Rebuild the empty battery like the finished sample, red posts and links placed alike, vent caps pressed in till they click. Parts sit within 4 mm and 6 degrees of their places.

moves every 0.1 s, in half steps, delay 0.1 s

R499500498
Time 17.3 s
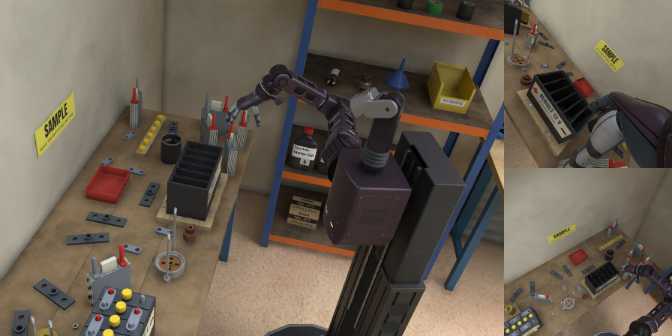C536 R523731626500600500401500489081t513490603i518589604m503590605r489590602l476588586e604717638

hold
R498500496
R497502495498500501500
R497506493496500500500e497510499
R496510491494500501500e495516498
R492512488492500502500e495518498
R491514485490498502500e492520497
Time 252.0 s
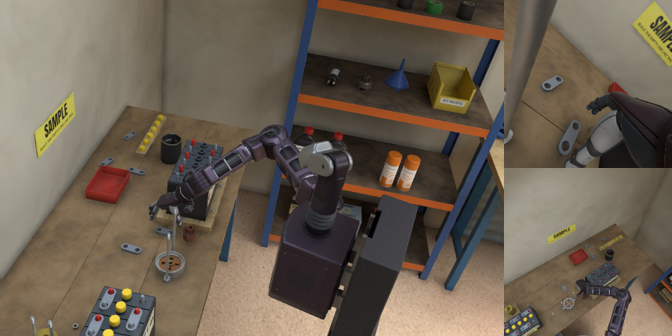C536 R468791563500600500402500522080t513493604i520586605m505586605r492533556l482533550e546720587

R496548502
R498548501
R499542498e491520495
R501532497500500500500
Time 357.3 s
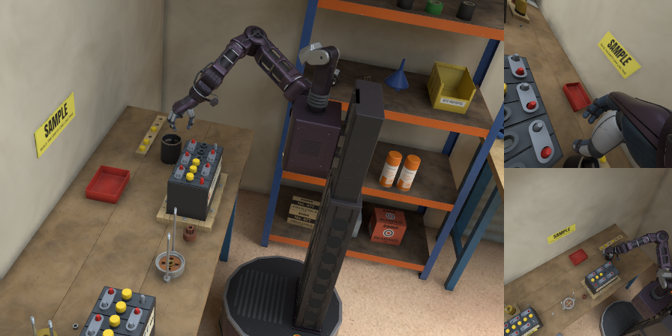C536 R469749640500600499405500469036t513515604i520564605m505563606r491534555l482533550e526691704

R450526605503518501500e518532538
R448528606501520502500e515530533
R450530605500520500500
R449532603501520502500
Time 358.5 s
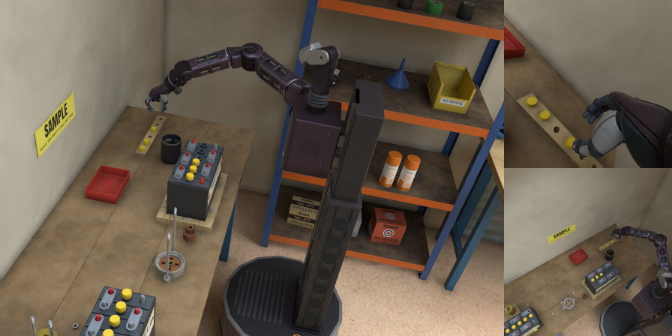C536 R439773700501600500400501507036t513515604i520564605m505563606r491534555l482533550e526712714

R488560521501512502500
R495542504
R499526498
R501512497
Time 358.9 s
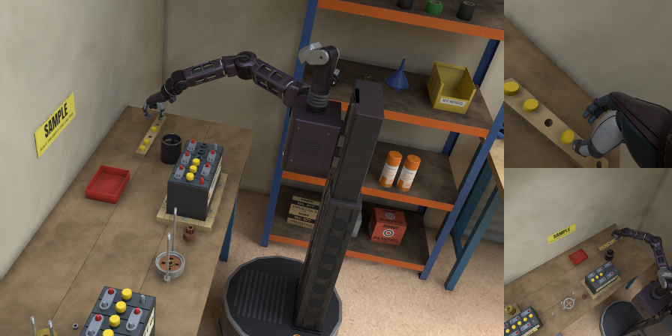C536 R436785706501600500401501514036t513515604i520564605m505563606r491534555l482533550e523720711

hold
hold
R501500497
hold
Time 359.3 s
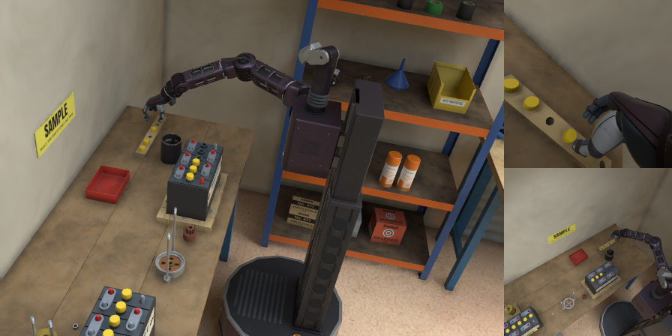C536 R436787706500600500401500515036t513515604i520564605m505563606r491534555l482533550e522721711

hold
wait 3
R503496496
hold
hold
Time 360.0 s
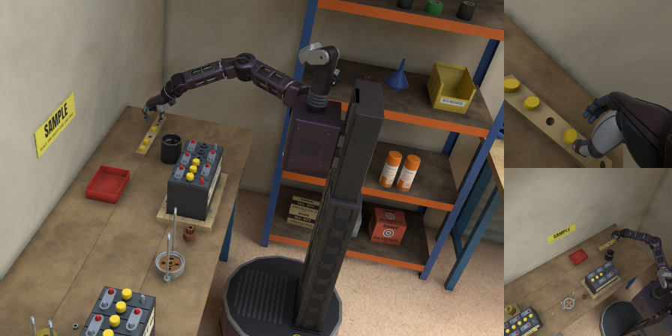C536 R436787706500600500401500514036t513515604i520564605m505563606r491534555l482533550e522721711

hold
R502514499
R504530498
R503542496
R501542497
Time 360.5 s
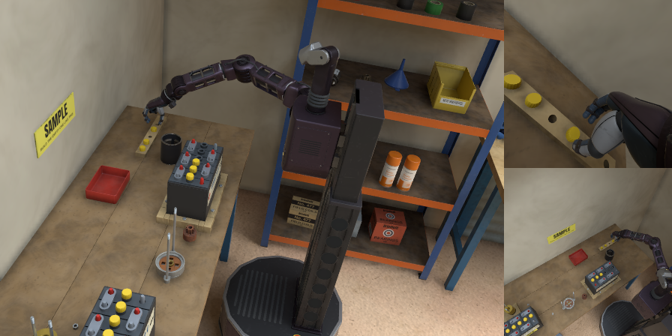C536 R436791706500600500401500514036t513515604i520564605m505563606r491534555l482533550e522722711

R501538497
R501530497
hold
R504504498
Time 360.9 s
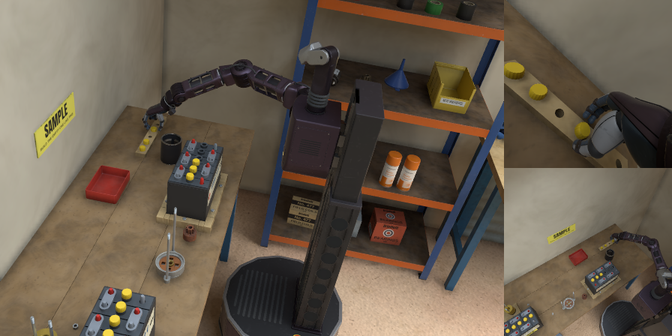C536 R436798706500600500401500514036t513515604i520564605m505563606r491534555l482533550e521727710

hold
hold
R501498497
Rt500512500i500489500m500487500
hold
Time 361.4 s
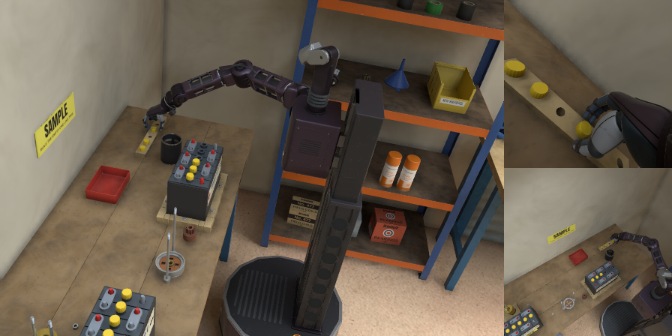C536 R437798706500600500401500514036t513515604i520564605m505563606r491534555l482533550e521727710

Rt500512500i500488500
Rt500499500i500495500m500499499
Rt500504499i500499500m500496498
Rt500510497i499498499m500493497r500500499l501500499
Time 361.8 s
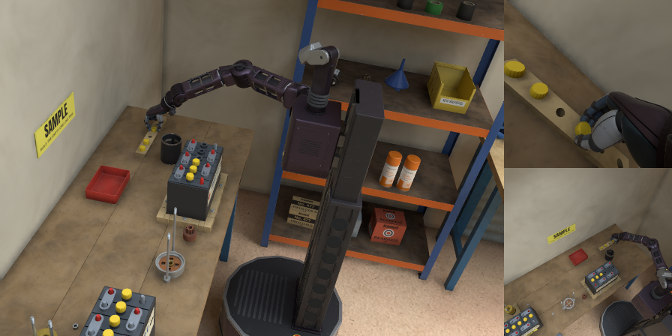C536 R436798706500600500401500514019t513522605i520553606m505554607r491534555l482533550e521727710

Rt501516495i499496498m500491497r500500497l501500498
Rt501513496m500493497
R502496499l501500498
R501490497m500492497r500500498l501500498
